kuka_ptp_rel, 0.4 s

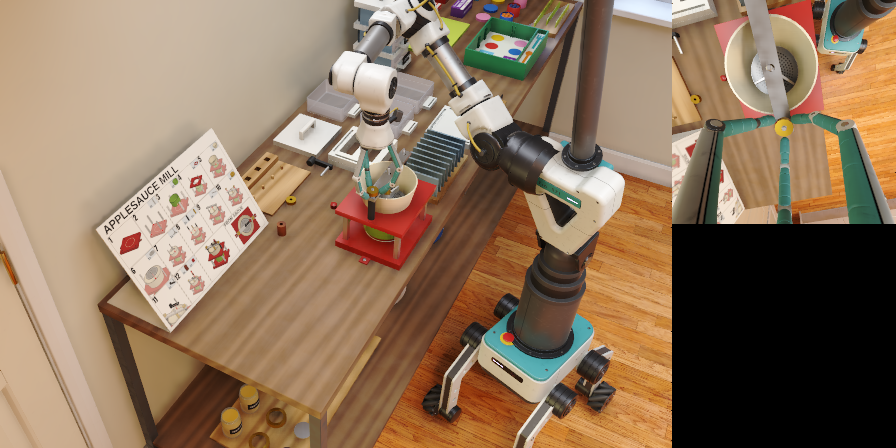R joints 23 127 8 114 -50 89 138, 414 -330 999, 0 1 -100, 42 91 0, 32, tips 0 -22 198, 19 8 199, -21 13 199. Torso joints 156. Base. Camera 1375 553 2119, -50 -53 -69, -73 69 0

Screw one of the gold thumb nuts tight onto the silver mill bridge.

PTP_REL {A1 1.71, A2 0.96, A3 -0.21, A4 -3.77, A5 0.71, A6 4.06, A7 -2.39}
GRIP(32.0)
SET_index({index_x 2.5, index_y 2.0, index_z -0.2})
